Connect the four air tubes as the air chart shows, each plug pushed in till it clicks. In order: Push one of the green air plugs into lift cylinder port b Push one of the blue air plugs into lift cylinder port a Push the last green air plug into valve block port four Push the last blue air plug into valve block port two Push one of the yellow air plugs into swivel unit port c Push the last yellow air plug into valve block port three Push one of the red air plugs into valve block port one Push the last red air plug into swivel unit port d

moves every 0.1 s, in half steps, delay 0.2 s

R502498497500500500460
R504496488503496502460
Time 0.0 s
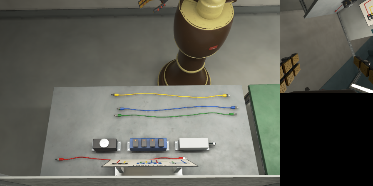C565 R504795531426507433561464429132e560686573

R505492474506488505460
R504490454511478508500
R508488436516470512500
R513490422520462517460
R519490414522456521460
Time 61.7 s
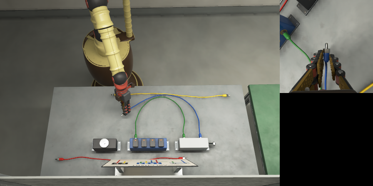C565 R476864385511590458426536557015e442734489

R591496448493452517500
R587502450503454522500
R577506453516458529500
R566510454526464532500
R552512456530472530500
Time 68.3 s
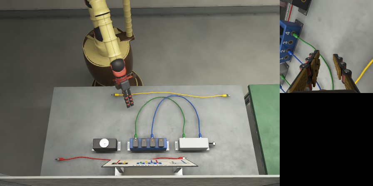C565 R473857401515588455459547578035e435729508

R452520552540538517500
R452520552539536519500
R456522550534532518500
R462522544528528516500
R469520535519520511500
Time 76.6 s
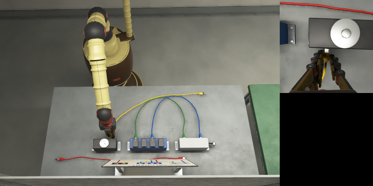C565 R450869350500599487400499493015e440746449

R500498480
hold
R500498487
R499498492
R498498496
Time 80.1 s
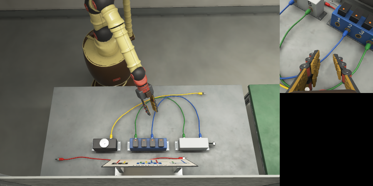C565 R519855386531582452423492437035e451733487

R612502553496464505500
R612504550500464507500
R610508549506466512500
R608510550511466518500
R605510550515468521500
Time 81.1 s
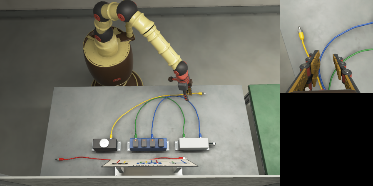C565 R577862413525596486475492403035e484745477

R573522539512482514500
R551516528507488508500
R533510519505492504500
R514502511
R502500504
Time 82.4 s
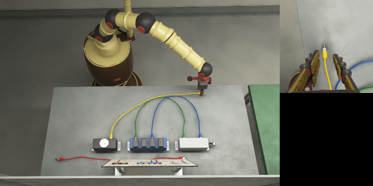C565 R595868423513599499491500400035e502757473

hold
R500512507500498500495
R499528512
R499534512500498500500
R498528506
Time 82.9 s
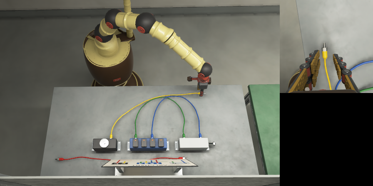C565 R595871424513599499492500400035e503759473

R498520503
R496512502
hold
hold
R497496500498498499470
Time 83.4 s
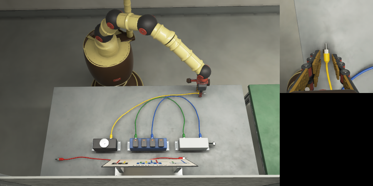C565 R595877424513599499492500400030e504761472

hold
hold
hold
hold
hold
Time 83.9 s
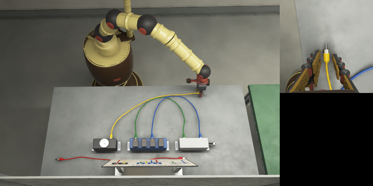C565 R595877424514599499493500400029e504760472

hold
hold
hold
hold
hold
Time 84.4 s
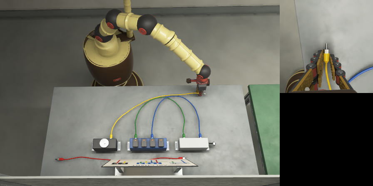C565 R595877424514599499493499400016e504760472

hold
R490476497501502498500
R480458490498506496500
R459448475493512490500
R439456462487520483500
R424464451483528475500
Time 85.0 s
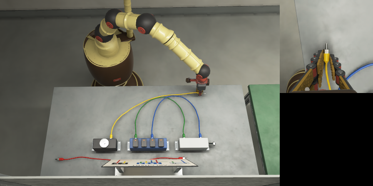C565 R593872422516599497490499401015e498755474

R419470448481532471500
R418478447481532469500
R416484448481534469500
R412488447486538472500
R409488445491542476500
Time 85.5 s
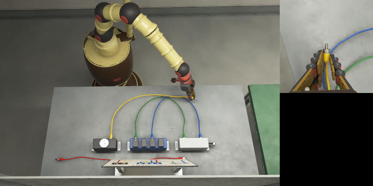C565 R575865410534591478465491407015e480744478

R404490442499542482500
R402494440507542488500
R401494439510544490500
R401496439513544492500
R401498439517542497500
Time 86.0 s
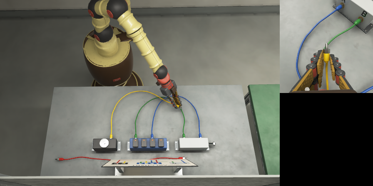C565 R551863395541582459433497426015e465739481

R402500440522542501500
R407504441526540509500
R411504442529538514500
R414508441534538518500
R416510443534536518500
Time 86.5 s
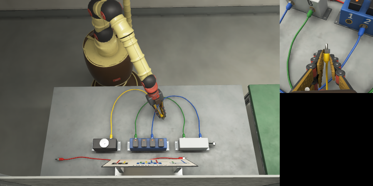C565 R523864377524590463409509461015e459739472

R423512443530530517500
R436512445524526515500
R452510450518520513500
R465510457511514508500
R479506467505508504500
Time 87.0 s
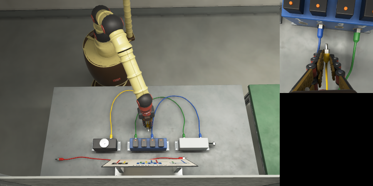C565 R505867363506598483401503488015e461745457

R490502480
R497498490499500502500
hold
hold
hold
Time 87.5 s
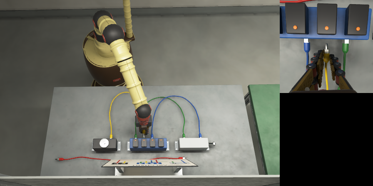C565 R501869355500599489400500494015e462750448

R497496500
R497496498
R498496493
R498496489
R498496489
R498496489
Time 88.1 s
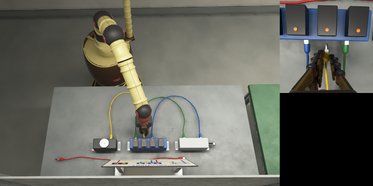C565 R501869355500599489400500494015e462751448

R497496490
R497496490
R498496489
R497498488
R498498486
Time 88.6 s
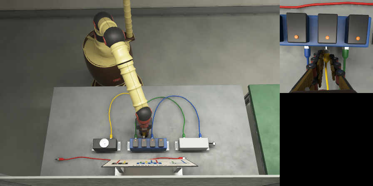C565 R501869352500599489400500494015e462752446

R498498486
R497498483
R497498480
R497498480
hold
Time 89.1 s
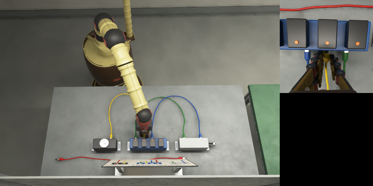C565 R501869349500599489400500494015e463755443

R497498488
R498498493
R497498498
R496498502
R496496505
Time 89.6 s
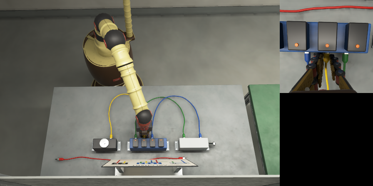C565 R501869349500599490400500495015e463755443

R496496505
R496496505
hold
R496496505
R496496505500500500514
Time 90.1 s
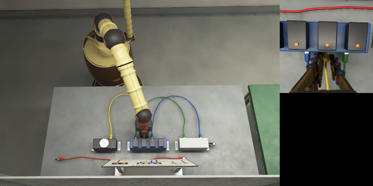C565 R501869349500599488400500494015e463753444

R496496502
R497496500
hold
hold
hold
hold
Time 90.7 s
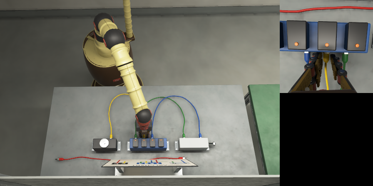C565 R501869349500599489400500494025e463754444

R497496500
R497496500
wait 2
R493478510500502500506
R484458518498502499500
R462442531495504496500
R437444545494510495500
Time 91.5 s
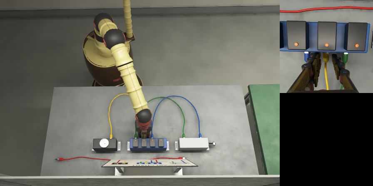C565 R500868349500599489400500495029e462753445

R413454550486518492500
R400466551478524489500
R394480549473528485500
R396486543471530486500
R394492536471530486500
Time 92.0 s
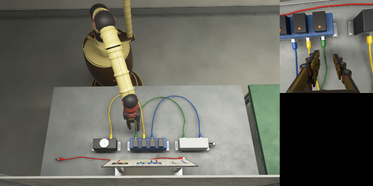C565 R483856360505597477400506507035e450738464

R392494532471532486500
R390496528475534487500
R388498524480536487500
R384498516486538489500
R380500508492540491500
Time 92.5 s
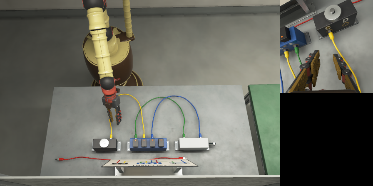C565 R451854370507585448410527533035e436731489

R379502492496540492500
R379504478500540490500
R383506460500540490500
R389510445501540488500
R398514432507540488500
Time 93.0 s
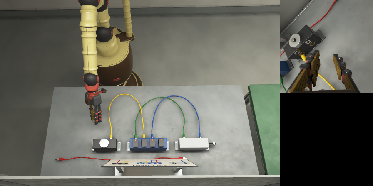C565 R423855369497582443428538558035e431731489

R407514424512538487500
R416516418520538487500
R426516418526538489500
R438514419529534491500
R449512425529530494500
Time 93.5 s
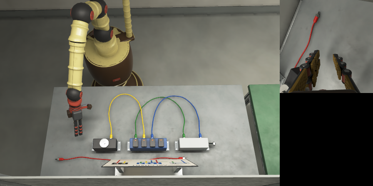C565 R396860349488589456461537584035e421741462

R455512430528526496500
R460512433525524496500
R463510435524522498500
R466510438520520500500
R470510440514516501500
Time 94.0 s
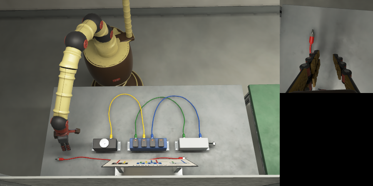C565 R383864331487598482484516597035e415755438

R474510448510512500500
R481506459507510500500
R487502473504508501500
R496498489
R500496500499500502500
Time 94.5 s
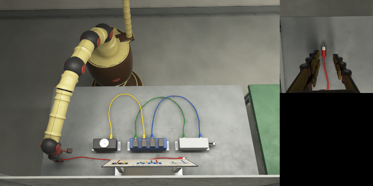C565 R375868316487599499499501600035e409780418

hold
hold
hold
hold
R505496504
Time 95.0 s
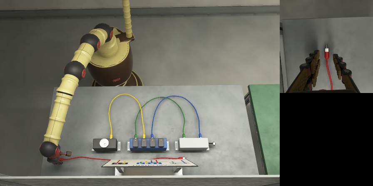C565 R375868314486599500500500600035e409783416

hold
R504496505
hold
hold
R502514504500500500495
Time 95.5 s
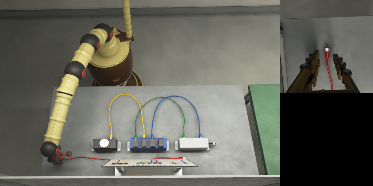C565 R375868314486599500500500600035e409783416

R504530505
R504536505
R502526504
R502518504
R501512506
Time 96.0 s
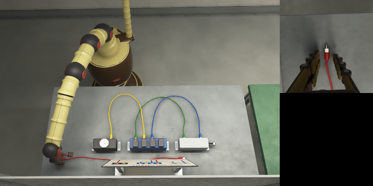C565 R375875314486599500500500600030e409785415

R502504504
hold
R502498504500502500470
hold
hold
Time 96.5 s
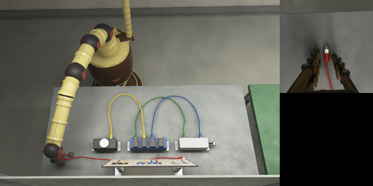C565 R375877314486599500500500600030e409786415

hold
hold
hold
hold
hold
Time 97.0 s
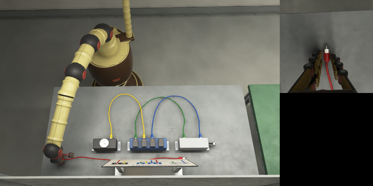C565 R376877314487599500501500600017e409786415

hold
hold
hold
hold
hold
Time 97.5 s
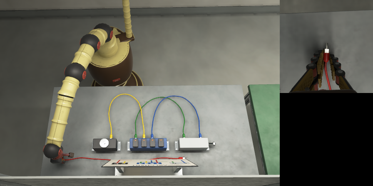C565 R376877314486599500501500600015e409786415

hold
R502494504
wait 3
R500472503
R500444503
R501412506
R501394508497498500500
R503376512492490501500
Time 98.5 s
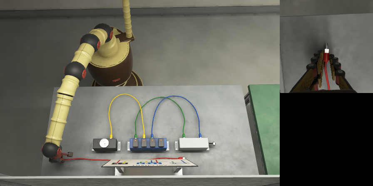C565 R376870314486599500501500600015e409784416

R504370518483480503500
R506370522475474504500e512392571
R507376525472472504500
R507380525468472506500
R507384525466472509500
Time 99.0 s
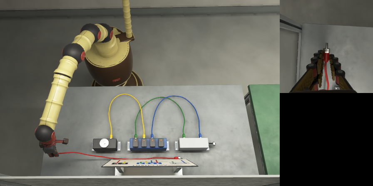C565 R377835318485597480483517597015e413755434

R509382524466470512500
R511378523469468515500
R509380522475470517500
R507384518481472519500
R508392516490474517500
